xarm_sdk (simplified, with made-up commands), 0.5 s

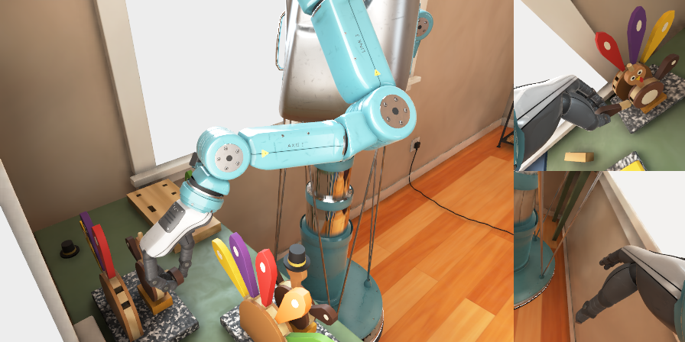R 21 -310 692, 0 0 -100, 96 29 0, 96, tips 15 -12 123, 21 106 124, 4 106 125. L 156 615 899, 0 -4 -100, -53 -85 3, 7, tips 15 -33 124, 21 -56 125, 4 -55 125. Base. Camera -123 963 1336, 30 -81 -50, -94 -34 -2
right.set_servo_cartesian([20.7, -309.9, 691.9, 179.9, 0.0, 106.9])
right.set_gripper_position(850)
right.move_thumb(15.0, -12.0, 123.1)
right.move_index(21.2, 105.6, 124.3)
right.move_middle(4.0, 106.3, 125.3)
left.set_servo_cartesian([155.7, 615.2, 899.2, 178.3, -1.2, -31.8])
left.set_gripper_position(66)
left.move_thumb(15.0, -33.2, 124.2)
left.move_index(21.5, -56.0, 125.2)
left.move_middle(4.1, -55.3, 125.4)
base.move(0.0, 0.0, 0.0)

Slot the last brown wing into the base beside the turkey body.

right.set_servo_cartesian([20.9, -310.2, 691.9, 179.9, 0.0, 106.9])
left.set_servo_cartesian([161.2, 627.2, 884.4, 178.2, -3.6, -31.8])
left.set_gripper_position(0)
left.move_thumb(15.8, -43.0, 121.4)
left.move_index(20.9, -49.7, 123.0)
left.move_middle(4.3, -50.7, 123.5)
